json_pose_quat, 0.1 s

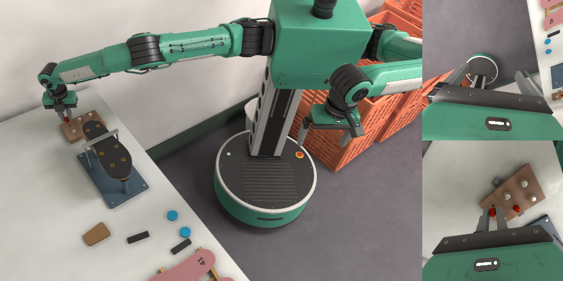R 211 -923 67, 0 0 -100, -11 99 0, 16. L 570 -98 386, 0 0 -100, 0 -100 0, 110. Base. Camera 1189 -475 1125, -64 8 -77, 3 100 7
{"right": {"position": [0.211, -0.923, 0.067], "rotation": [0.000, -0.053, 0.999, 0.002], "gripper": 0.016}, "left": {"position": [0.570, -0.098, 0.386], "rotation": [0.001, -1.000, 0.000, 0.001], "gripper": 0.110}, "base": [0.000, 0.000, 0.000]}

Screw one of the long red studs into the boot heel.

{"right": {"position": [0.213, -0.922, 0.115], "rotation": [0.000, -0.070, 0.998, 0.003], "gripper": 0.010}, "left": {"position": [0.570, -0.097, 0.386]}, "base": [0.000, 0.000, 0.001]}
